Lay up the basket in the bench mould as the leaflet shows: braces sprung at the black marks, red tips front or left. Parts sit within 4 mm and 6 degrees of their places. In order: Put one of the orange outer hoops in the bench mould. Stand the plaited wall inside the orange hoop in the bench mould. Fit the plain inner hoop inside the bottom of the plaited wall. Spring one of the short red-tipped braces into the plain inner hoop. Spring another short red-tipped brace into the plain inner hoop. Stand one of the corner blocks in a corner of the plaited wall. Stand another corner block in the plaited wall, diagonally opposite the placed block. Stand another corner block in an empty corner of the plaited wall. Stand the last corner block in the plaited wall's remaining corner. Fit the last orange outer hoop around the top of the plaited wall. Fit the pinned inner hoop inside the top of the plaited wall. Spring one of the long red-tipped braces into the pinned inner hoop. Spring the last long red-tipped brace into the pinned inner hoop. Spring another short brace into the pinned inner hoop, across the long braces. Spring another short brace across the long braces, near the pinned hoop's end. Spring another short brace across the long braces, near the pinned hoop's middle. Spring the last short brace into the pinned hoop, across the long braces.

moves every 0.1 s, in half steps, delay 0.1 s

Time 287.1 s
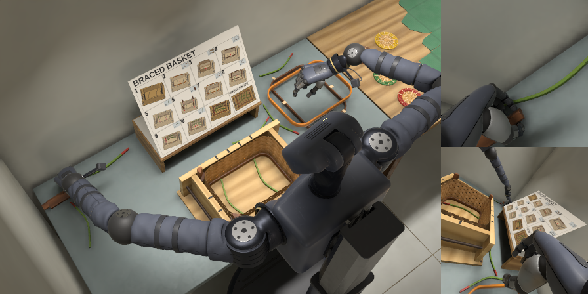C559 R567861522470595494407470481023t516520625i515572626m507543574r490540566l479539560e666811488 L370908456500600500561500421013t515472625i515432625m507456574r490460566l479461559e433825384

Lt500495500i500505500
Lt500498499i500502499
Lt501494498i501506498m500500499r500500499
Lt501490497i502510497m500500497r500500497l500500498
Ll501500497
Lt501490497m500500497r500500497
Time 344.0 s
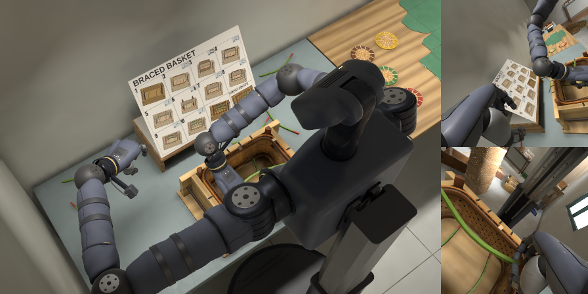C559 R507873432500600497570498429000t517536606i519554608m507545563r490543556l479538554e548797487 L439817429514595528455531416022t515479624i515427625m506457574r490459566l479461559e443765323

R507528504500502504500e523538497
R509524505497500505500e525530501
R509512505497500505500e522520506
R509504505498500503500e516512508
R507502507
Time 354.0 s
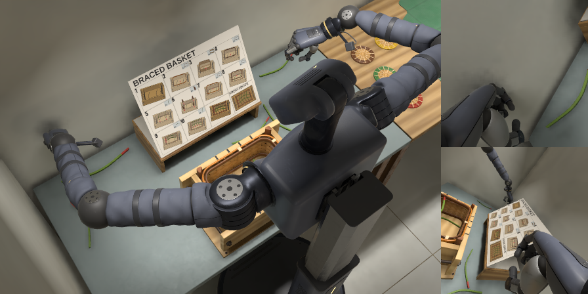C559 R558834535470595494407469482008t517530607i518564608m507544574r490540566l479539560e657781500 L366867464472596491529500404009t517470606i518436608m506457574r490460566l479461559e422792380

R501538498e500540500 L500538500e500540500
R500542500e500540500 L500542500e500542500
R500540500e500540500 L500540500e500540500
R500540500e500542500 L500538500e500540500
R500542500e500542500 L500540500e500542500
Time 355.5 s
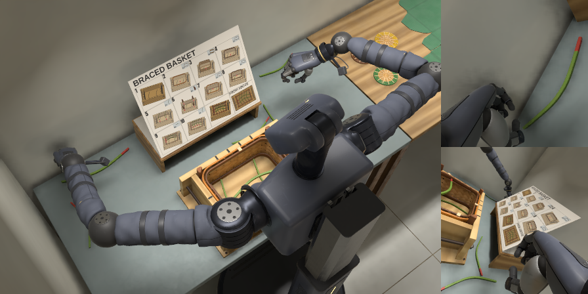C559 R558861535470595494407469482008t517530607i518564608m507544574r490540566l479539560e657811500 L366894464472596491529500404009t517470606i518436608m506457574r490460566l479461559e422820380

hold
hold
L500530500
L500556500
R500500500 L500570500
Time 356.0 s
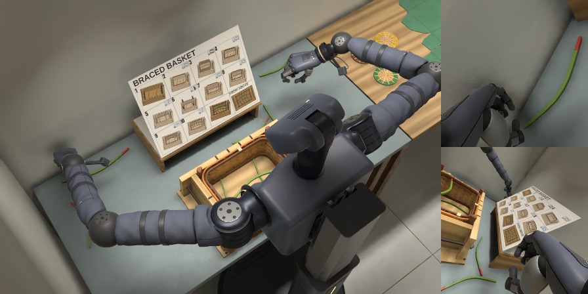C559 R558861535470595494407469482008t517530607i518564608m507544574r490540566l479539560e657811500 L366896464472596491529500404009t517470606i518436608m506457574r490460566l479461559e422821380

L498566499
L500554500
L500538500
L502522501
hold
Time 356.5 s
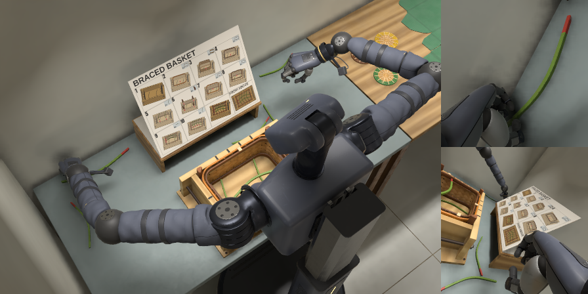C559 R558861535470595494407469482008t517530607i518564608m507544574r490540566l479539560e657811500 L366912464472596491529500404009t517470606i518436608m506457574r490460566l479461559e424829385

L501502498
hold
Lt500496500i500504500
Lt500495500
Li500505500
Li500504501
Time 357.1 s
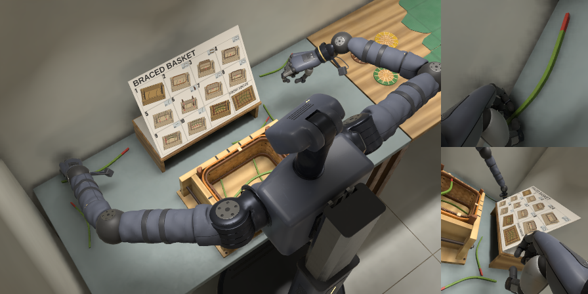C559 R558861535470595494407469482008t517530607i518564608m507544574r490540566l479539560e657811500 L366912464472596491529500404005t517467607i518439607m506457574r490460566l479461559e424830385

Li500504501
Lt500499500i500504501
Lt500498500i501505500
Lt500497500i501505500
Lt500501500i500501500
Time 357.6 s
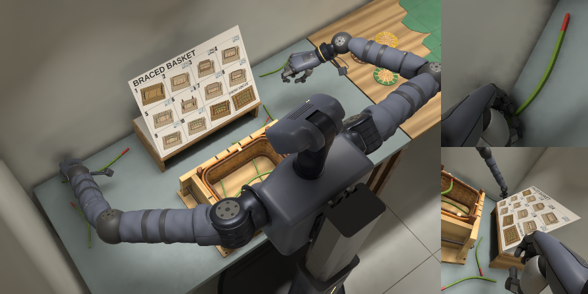C559 R558861535470595494407469482008t517530607i518564608m507544574r490540566l479539560e657811500 L366912464472596491529500404000t517464607i519444608m506457574r490460566l479461559e424830385

Lt501494496i501506496m500500499r500500499l500500499
Lt502487492i502512492m500500497r500500497l500500497
Lt502482489i503515489l501500497
Lt502483490m500500497r500500497
L500494500t502482489i503517489m500500497r500500497l501499498
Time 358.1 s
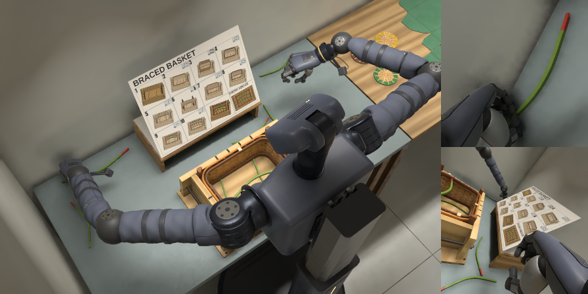C559 R558861535470595494407469482008t517530607i518564608m507544574r490540566l479539560e657811500 L366912464472596491529500404000t518463606i520446607m506457571r490460563l479461557e424830385

L500484500m500500497l501499498
L499470502t502484490i503515490m500500497r500500497l500500498
L500460500t501488493i502511493m500500497r500500497l500500498
L500458500t501492495i501508495m500500497l500500498e493472489
L500464500i501508495m500500497r500499497l500499498
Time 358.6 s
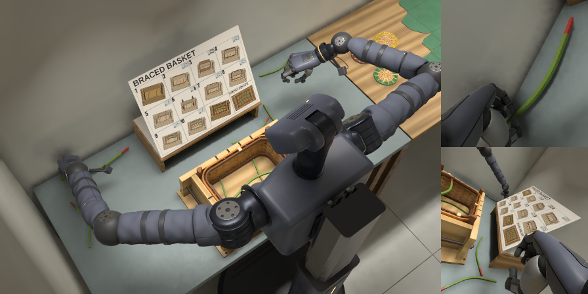C559 R558861535470595494407469482008t517530607i518564608m507544574r490540566l479539560e657811500 L366906464472596491529500404000t517463606i519446608m506456567r491460559l479460554e423827383

L500476500t502492496m500500497l500499498
Lm500499498
Lr499499499l500499499
hold
Lm500499499r499499499l501502502
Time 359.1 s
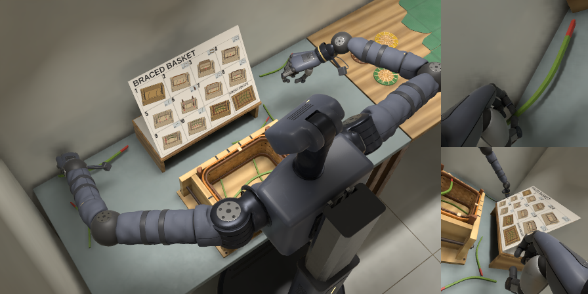C559 R558861535470595494407469482008t517530607i518564608m507544574r490540566l479539560e657811500 L366902464472596491529500404000t517464606i519446608m507455563r490458556l479460552e422824382

hold
hold
Ll501502502
hold
hold
L500500500
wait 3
L502468497500506500500
L505436491500516500500
L513410480500530500500
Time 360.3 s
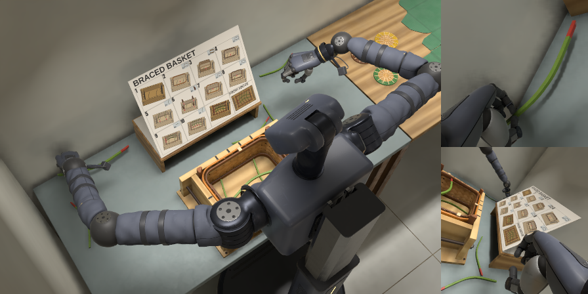C559 R558861535470595494407469482008t517530607i518564608m507544574r490540566l479539560e657811500 L366898464472596492526500403000t517464606i519446608m507455562r490458556l479462554e422823381

L522404471500540500500
L537408466500546500500
L555420468498548499500
L576440471498548499500
L591458474499546497500
